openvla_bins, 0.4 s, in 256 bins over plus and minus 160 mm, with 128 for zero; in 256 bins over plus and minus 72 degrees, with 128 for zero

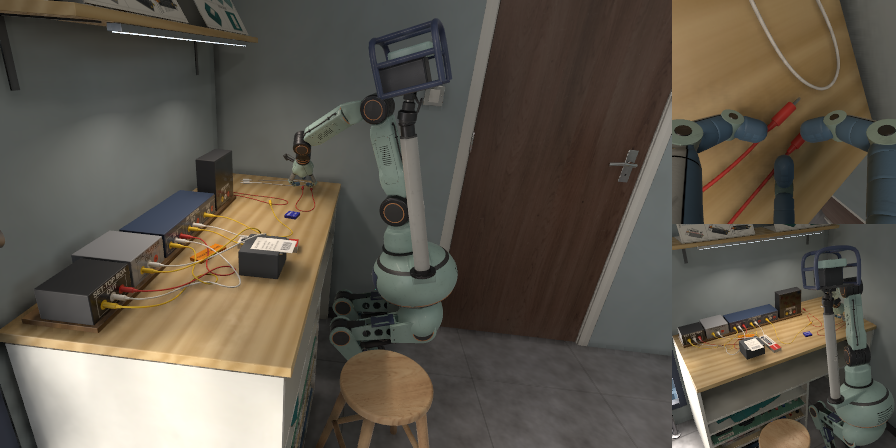R -147 -185 1787, -6 54 84, 89 -36 29, 32, tips 0 -24 132, 21 12 133, -21 12 133. Base. Camera 569, 7 -92 -39

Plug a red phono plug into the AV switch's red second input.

127 142 145 127 136 131 34 128 133 128 123 126 128 134 125 128 128 128 128
